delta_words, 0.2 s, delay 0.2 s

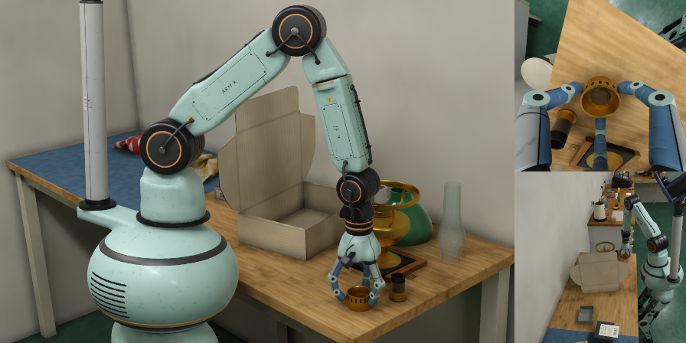R 187 781 1486, 0 100 0, -58 0 82, 64, tips 0 -40 147, 35 20 146, -35 21 147. Base. Camera 1592, -2 31 95, 100 5 0

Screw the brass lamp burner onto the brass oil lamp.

R right 0 close 26t500525493i471483489m529483489 B500500500
